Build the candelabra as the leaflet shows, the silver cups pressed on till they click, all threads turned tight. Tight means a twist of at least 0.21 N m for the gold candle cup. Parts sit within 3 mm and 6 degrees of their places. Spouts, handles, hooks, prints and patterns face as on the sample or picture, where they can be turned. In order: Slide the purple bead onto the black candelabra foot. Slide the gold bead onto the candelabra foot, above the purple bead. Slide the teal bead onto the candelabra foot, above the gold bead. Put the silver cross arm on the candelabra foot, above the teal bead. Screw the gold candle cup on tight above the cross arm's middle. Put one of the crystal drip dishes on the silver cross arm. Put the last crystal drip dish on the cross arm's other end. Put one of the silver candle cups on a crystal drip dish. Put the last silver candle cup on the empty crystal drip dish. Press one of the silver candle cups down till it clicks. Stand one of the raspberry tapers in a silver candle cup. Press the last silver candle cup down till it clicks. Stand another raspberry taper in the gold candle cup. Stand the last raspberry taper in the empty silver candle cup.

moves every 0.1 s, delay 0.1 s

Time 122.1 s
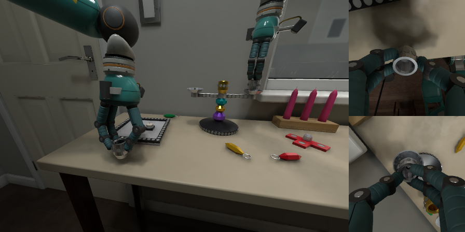C520 R565503352501600500438501422013t500486646i512516648m488516648e593457284 L469538309494598484595501467024t500520645i512480647m488479646e405455303 E510520

R516491496502482480500i500511499m500510499 L519471521500467500500e508485501
R522499495501478476500i500500498m500500499 L522473524500466500500
R524507495501477475500i500495498m500495499 L525475526500466500500m500509497
R523512495502477475500i500496499 L526477527500466500500t500488496i500511496
R522516494503477475500m500498499 L526479527500465500500t500486495i500512496m500510497
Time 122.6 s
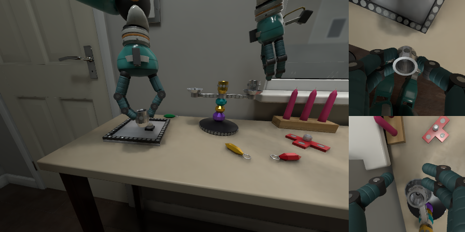C520 R576502350538592511474522406039t500472646i512529647m488528647e594453282 L481524321505598483596500527024t500520645i512480647m488479646e410449304 E510520

R520518494504477475500e515499491 L526479528500465500500t500488496i500511497m500509497
R519520495504477475500i500499500 L526480528500465500500t500487496m500510497e521490504
R519520495504477476500 L526480527500466500500t500486495i500512496e525488504
R518522495505477476500 L526480528500466501500
R518524494506477476500 L526481528500465501500
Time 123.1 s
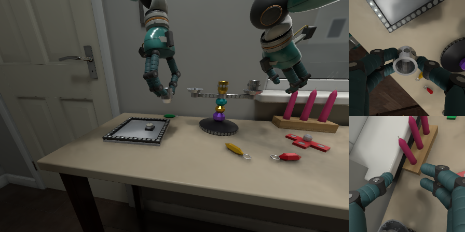C520 R587511348565565540527529408038t500472646i512527647m488527647e602454277 L495512336514598489561501580023t500520645i512480647m488479646e421444306 E510520

R517524495506477476500 L527481528501465500500
R516525495506477476500 L527482527501466500500
R515525496507477476500 L527482527500466500500
R515525496508478477500 L526482527500466500500
R513522496508480480500 L524484524501470500500
